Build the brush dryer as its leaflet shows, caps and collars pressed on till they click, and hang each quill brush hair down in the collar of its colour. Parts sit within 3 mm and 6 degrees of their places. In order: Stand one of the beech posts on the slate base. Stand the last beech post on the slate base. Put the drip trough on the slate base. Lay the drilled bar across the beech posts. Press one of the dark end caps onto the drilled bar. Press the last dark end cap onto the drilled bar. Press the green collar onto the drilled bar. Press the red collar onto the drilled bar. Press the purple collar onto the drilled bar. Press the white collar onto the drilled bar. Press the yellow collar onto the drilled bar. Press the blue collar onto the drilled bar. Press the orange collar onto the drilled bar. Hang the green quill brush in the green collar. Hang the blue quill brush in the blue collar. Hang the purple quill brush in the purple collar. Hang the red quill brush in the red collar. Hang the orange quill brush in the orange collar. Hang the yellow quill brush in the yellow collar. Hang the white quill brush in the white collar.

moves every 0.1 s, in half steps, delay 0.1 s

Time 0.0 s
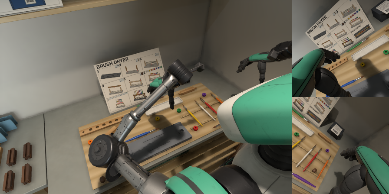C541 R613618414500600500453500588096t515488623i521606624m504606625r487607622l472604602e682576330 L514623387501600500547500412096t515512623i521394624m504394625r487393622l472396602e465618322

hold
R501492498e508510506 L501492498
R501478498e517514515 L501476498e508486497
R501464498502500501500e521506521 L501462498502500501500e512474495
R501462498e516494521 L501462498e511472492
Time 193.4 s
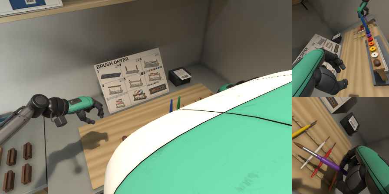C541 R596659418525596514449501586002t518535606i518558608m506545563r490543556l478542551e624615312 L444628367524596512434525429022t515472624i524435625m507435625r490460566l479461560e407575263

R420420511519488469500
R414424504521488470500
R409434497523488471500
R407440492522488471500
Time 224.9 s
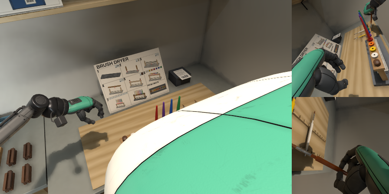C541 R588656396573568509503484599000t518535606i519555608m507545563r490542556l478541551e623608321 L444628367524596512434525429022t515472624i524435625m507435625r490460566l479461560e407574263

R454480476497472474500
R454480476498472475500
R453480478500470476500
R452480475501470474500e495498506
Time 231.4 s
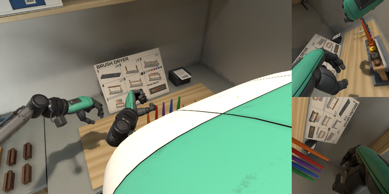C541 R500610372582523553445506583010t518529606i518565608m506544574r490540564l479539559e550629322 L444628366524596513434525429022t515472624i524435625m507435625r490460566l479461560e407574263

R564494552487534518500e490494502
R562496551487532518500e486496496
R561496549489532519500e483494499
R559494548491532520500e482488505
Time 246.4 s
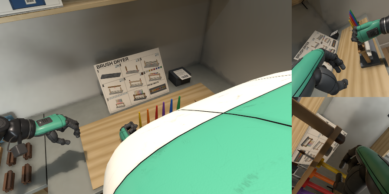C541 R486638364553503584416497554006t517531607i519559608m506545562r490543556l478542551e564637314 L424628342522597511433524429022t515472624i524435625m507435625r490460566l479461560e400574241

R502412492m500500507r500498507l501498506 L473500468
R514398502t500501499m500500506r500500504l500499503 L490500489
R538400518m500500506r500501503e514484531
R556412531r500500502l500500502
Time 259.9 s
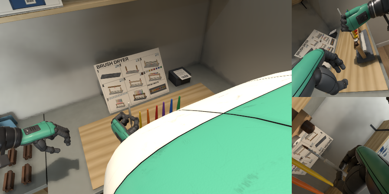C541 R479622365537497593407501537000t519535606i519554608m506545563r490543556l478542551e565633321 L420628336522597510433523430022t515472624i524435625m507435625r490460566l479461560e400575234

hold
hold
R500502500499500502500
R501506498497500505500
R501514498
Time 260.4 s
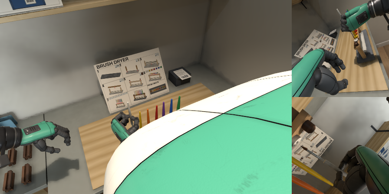C541 R479622365537497593407502537000t518535606i519554608m506545563r490543556l478542551e565633321 L420628336522597510433523430022t515472624i524435625m507435625r490460566l479461560e400575234

R501520498
R500522500
R500518500
R500514500
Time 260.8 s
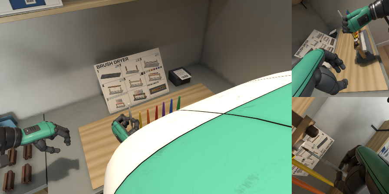C541 R479625364537499593407500537000t518535606i519554609m506545563r490543556l478542551e566634320 L420628336522597510433523430022t515472624i524435625m507435625r490460566l479461560e400575234

hold
hold
hold
R500492500
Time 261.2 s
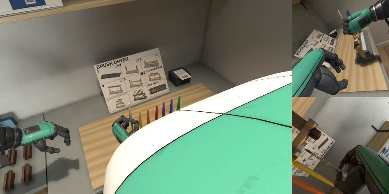C541 R479626364537499593407500537000t518535606i519554609m506545563r490543556l478542551e566634320 L420628336522597510433523430022t515472624i524435625m507435625r490460566l479461560e400575234

R500484500
R500484500
hold
hold
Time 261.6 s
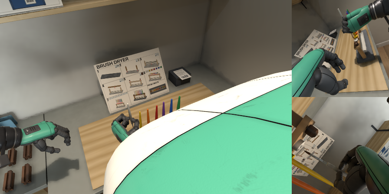C541 R479624364537499593407500537000t518535606i519554609m506545563r490543556l478542551e566634320 L420628336522597510433523430022t515472624i524435625m507435625r490460566l479461560e400575234

hold
R500500500497500501500
R500498500495500502500
R501498498491500505500
R501498498489500504500
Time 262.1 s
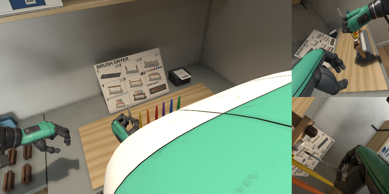C541 R479624364537501593407500537000t518535606i519554608m506545563r490543556l478542551e566634320 L420628336522597510433523430022t515472624i524435625m507435625r490460566l479461560e400575234

R501498498492500503500
R500498500495500502500
R500500500
hold
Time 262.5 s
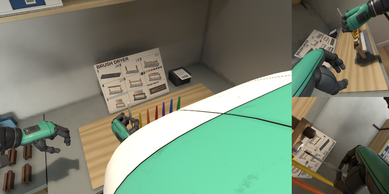C541 R479624364536507593407500537000t518535606i519554609m506545563r490543556l478542551e565634320 L420628336522597510433523430022t515472624i524435625m507435625r490460566l479461560e400575234

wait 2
R500502500497500501500
R500506500
R500514500
R500520500
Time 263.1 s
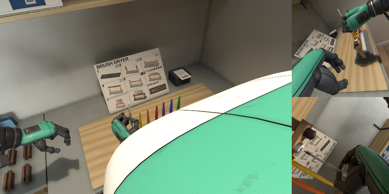C541 R479625364536508593407500537000t518535606i519554609m506545563r490543556l478542551e565635319 L420628336522597510433523430022t515472624i524435625m507435625r490460566l479461560e400575234

R500520500
R500520500
hold
hold
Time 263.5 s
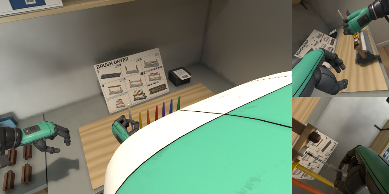C541 R478628364536508593407500537000t518535607i519554609m506545563r490543556l478542551e566635318 L420628336522597510433523430022t515472624i524435625m507435625r490460566l479461560e400575234

hold
R500494500
R501484498
R500484500
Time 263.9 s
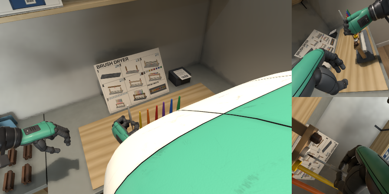C541 R478628364536509593407500537000t518535607i519554608m506545563r490543556l478542551e566635318 L420628336522597510433523430022t515472624i524435625m507435625r490460566l479461560e400575234

hold
hold
hold
R501498498497500501500
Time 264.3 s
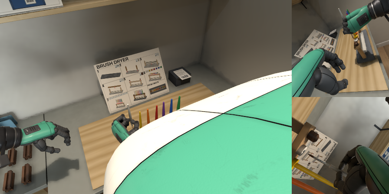C541 R478627364536508593407500537000t518535607i519554608m506545563r490543556l478542551e565635319 L420628336522597510433523430022t515472624i524435625m507435625r490460566l479461560e400575234

R501498498495500502500
R500498500492500503500
R500500500490500502500
R502500501490500502500
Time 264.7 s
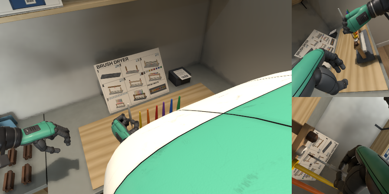C541 R478627364536513592407501537000t518535607i519554608m506545563r490543556l478542551e565635318 L420628336522597510433523430022t515472624i524435625m507435625r490460566l479461560e400575234

R502500501493500501500
hold
hold
R500502500
R503506499498500499500e502498505
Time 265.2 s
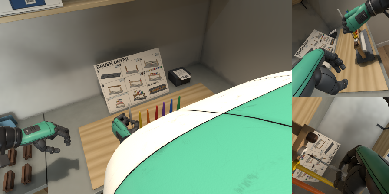C541 R479627364536517592407502536000t518535607i519554608m506545563r490543556l478542551e565635318 L420628336522597510433523430022t515472624i524435625m507435625r490460566l479461560e400575234

R503514499
R502518501
R500520500
R500520500
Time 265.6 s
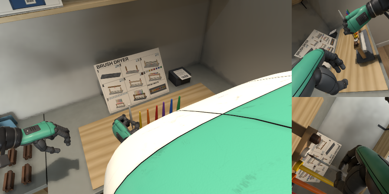C541 R479629364536517592407502536000t518535607i519554608m506545563r490543556l478542551e565635318 L420628336522597510433523430022t515472624i524435625m507435625r490460566l479461560e400575234

R502514501
hold
hold
hold
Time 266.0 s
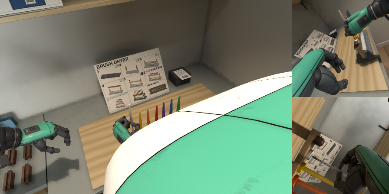C541 R479631364536517592407502536000t518535607i519554608m506545563r490543556l478542551e566636318 L420628336522597510433523430022t515472624i524435625m507435625r490460566l479461560e400575234

R500494500
R500484500
R500484500
hold
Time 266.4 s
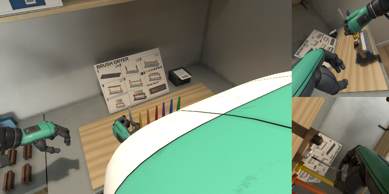C541 R479630364536517592407502536000t518535607i519554608m506545563r490543556l478542551e566636318 L420628336522597510433523430022t515472624i524435625m507435625r490460566l479461560e400575234

hold
R500500500499500502500
R497502501495500502500
R496502503493500501500
R496504503493500501500
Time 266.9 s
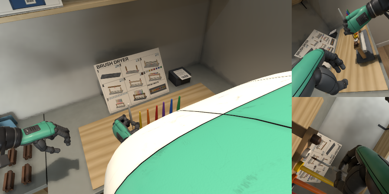C541 R479630364536519591407502536000t518535607i519554608m506545563r490543556l478542551e565636318 L420628336522597510433523430022t515472624i524435625m507435625r490460566l479461560e400575234

R499510502
R499518502
R500520500
R500520500
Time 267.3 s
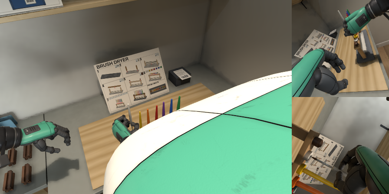C541 R478632364536522591407503536000t518535607i519554608m506545563r490543556l478542551e565636318 L420628336522597510433523430022t515472624i524435625m507435625r490460566l479461560e400575234

hold
hold
hold
hold
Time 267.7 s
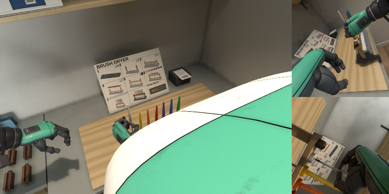C541 R478634364536522591407503536000t518535607i519554609m506545563r490543556l478542551e565636317 L420628336522597510433523430022t515472624i524435625m507435625r490460566l479461560e400575234

R501494498
R501486498
R500484500
R500492500502500501500
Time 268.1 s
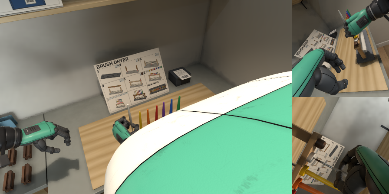C541 R478633364536522591407503536000t518535607i519554609m506545563r490543556l478542551e565636317 L420628336522597510433523430022t515472624i524435625m507435625r490460566l479461560e400575234

hold
R500500500
hold
R501498498496500500500
